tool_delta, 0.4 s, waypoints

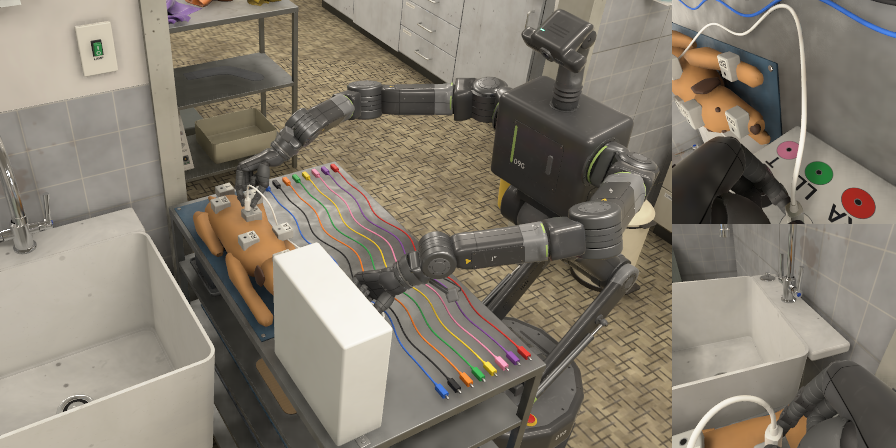R -172 997 1401, -11 83 -54, -99 -2 17, 1, tips 17 36 124, 17 58 125, 6 45 63, -10 43 56, -22 41 51. L 71 1020 1023, -61 51 -61, 43 -43 -79, 1, tips 18 -35 124, 16 -57 125, 7 -45 63, -10 -43 56, -22 -41 51. Base. Camera 1141, 2 60 80, 100 -4 0

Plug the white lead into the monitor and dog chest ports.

R494499512501497501499t503532485i505470484m500499500r500500500l501500501 L496503507507498505499t501469485i506530484m500500500r500501500l501501501 B500500500
